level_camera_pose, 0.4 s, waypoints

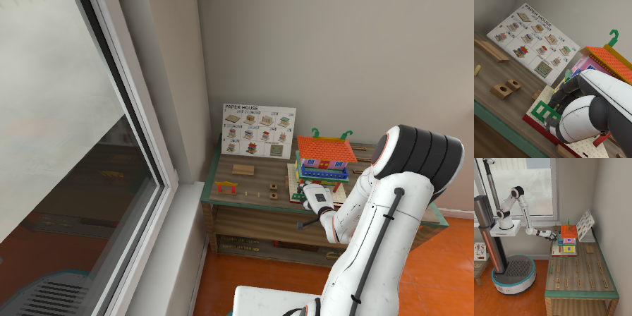R 313 815 552, -1 89 45, -3 -45 89, 18, tips 23 64 174, 30 106 179, 5 102 178, -14 57 94, -30 55 85. Base. Camera 1615, 0 70 72, 100 0 0
R578704388499589545497455589018t500500500i500500500m500500500r500500500l500500500 B500500500

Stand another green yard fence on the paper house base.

R588695385499589545498455589018
